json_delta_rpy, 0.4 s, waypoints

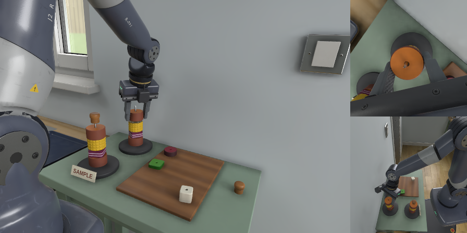R 496 -5 120, 22 21 -95, 70 -71 0, 49. Camera -116 -294 347, 92 24 -32, 26 -96 5

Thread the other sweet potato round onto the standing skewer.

{"arm": {"position": {"x": -0.7, "y": -0.1, "z": -7.5}, "rotation": {"roll": -0.2, "pitch": -0.2, "yaw": 0.0}, "grip": 0.59}}
